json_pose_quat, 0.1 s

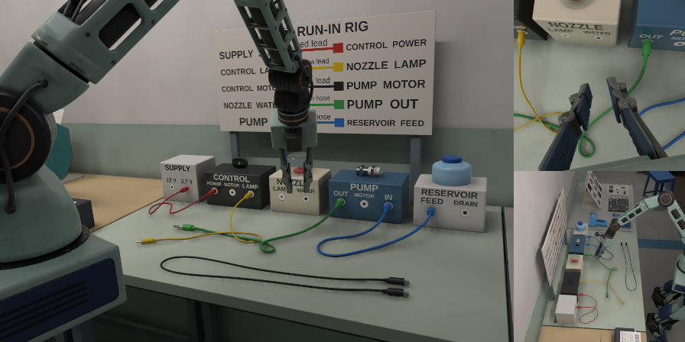R 641 43 119, 33 24 -91, 60 -80 1, 27. Base. Camera -161 -600 416, 70 67 -25, 68 -73 -6
{"arm": {"position": [0.641, 0.043, 0.119], "rotation": [0.063, -0.926, -0.313, -0.201], "gripper": 0.027}, "base": [0.000, 0.000, 0.000]}

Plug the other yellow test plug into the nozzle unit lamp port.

{"arm": {"position": [0.602, 0.079, 0.123], "rotation": [0.099, -0.868, -0.449, -0.187]}}
